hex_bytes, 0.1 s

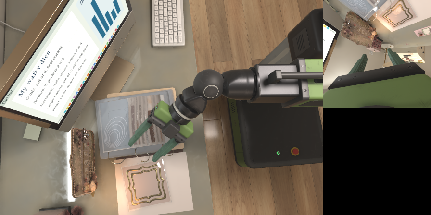R -54 698 13, -62 53 -57, 78 36 -51, 72. Camera 973, -1 98 18, 100 1 0

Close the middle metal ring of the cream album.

86282C843800800800579
